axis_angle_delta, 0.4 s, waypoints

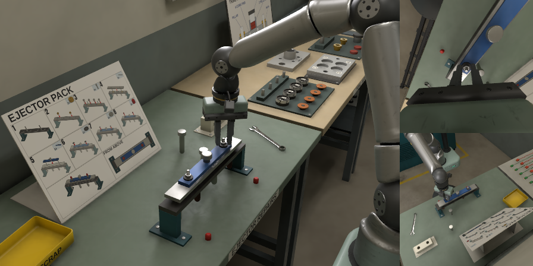R 515 -133 138, 0 0 -100, 77 63 0, 20. Camera 10 841 795, 44 -74 -50, -86 -52 1

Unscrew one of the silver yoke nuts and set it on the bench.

position: 0.0 0.0 0.0; rotation: 0.00 0.00 -1.00 43.6
